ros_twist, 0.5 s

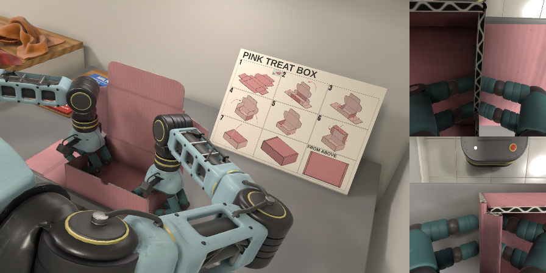R 445 -101 -1, -18 -1 -98, -1 100 -1, 11, tips 19 -6 104, 19 20 110, -19 19 108, -19 -6 103. L 478 135 5, 0 1 -100, -1 100 1, 0, tips 18 5 108, 19 -9 108, -19 -8 108, -19 7 108. Base. Camera -106 -411 633, 78 32 -54, 44 -89 11

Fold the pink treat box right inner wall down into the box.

right_twist: {linear: {x: 0.000, y: 0.001, z: -0.003}, angular: {x: 0.00, y: 0.00, z: 0.00}}
right_gripper: {position: 0.007}
right_thumb: {thumb_x: 0.000, thumb_y: 0.000, thumb_z: 0.000}
right_index: {index_x: 0.000, index_y: -0.011, index_z: -0.001}
right_middle: {middle_x: 0.000, middle_y: 0.003, middle_z: 0.001}
right_ring: {ring_x: 0.000, ring_y: 0.000, ring_z: 0.000}
left_twist: {linear: {x: -0.001, y: 0.000, z: 0.000}, angular: {x: 0.00, y: 0.00, z: 0.00}}
left_gripper: {position: 0.000}
left_thumb: {thumb_x: 0.000, thumb_y: 0.000, thumb_z: 0.000}
left_index: {index_x: 0.000, index_y: 0.000, index_z: 0.000}
left_middle: {middle_x: 0.000, middle_y: 0.000, middle_z: 0.000}
left_ring: {ring_x: 0.000, ring_y: 0.000, ring_z: 0.000}
cmd_vel: {linear: {x: 0.000, y: 0.000}, angular: {z: 0.000}}
